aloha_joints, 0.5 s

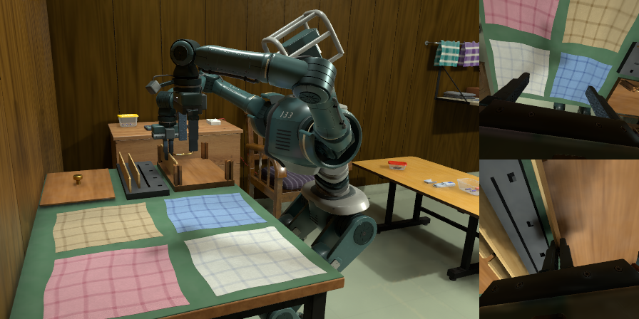R joints 124 45 -122 104 -69 79 -42, 453 -227 82, 0 -2 -100, -100 -3 0, 5. L joints 137 38 -120 80 -56 98 -145, 483 251 246, 0 0 -100, 0 -100 0, 110. Torso joints 246. Base. Camera 684 1186 458, -33 -91 -26, -94 33 2
[2.389, 0.664, -2.098, 1.401, -0.971, 1.713, -2.530, 1.00, 2.166, 0.786, -2.136, 1.807, -1.206, 1.383, -0.738, 0.05, 0.246, 0.000, 0.000, 0.000]

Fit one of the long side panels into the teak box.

[2.388, 0.664, -2.098, 1.400, -0.971, 1.713, -2.531, 1.00, 2.143, 0.788, -2.144, 1.814, -1.227, 1.358, -0.731, 0.00, 0.246, 0.000, 0.000, 0.000]
